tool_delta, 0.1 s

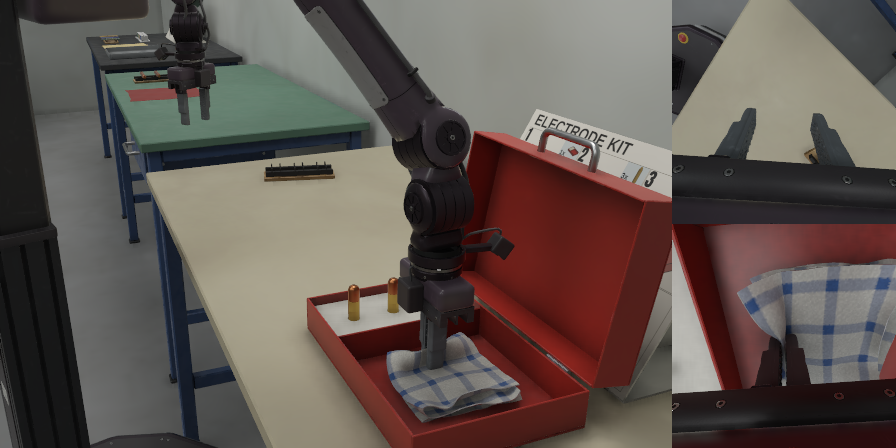R 117 489 807, 0 100 0, 36 0 -93, 4. L -337 363 1684, 0 100 0, 57 0 82, 55. Base. Camera 1333, 0 35 94, 100 1 0

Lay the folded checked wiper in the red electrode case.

R500499499500500500502 L500500500500500500500 B500500500
